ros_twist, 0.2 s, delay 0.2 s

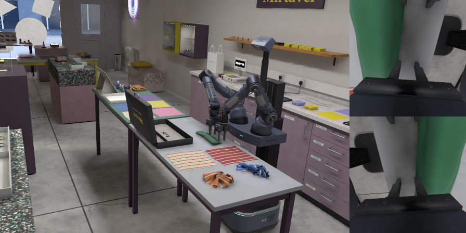R 364 -63 864, 0 0 -100, 100 0 0, 36. L 369 75 864, 0 0 -100, -100 0 0, 36. Base. Camera 1746 2031 1774, -43 -85 -30, -90 43 4

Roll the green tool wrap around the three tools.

right_twist: {linear: {x: -0.020, y: 0.001, z: 0.024}, angular: {x: 0.00, y: 0.00, z: 0.00}}
right_gripper: {position: 0.036}
left_twist: {linear: {x: -0.024, y: 0.000, z: 0.024}, angular: {x: 0.00, y: 0.00, z: 0.00}}
left_gripper: {position: 0.036}
cmd_vel: {linear: {x: 0.000, y: 0.000}, angular: {z: 0.00}}
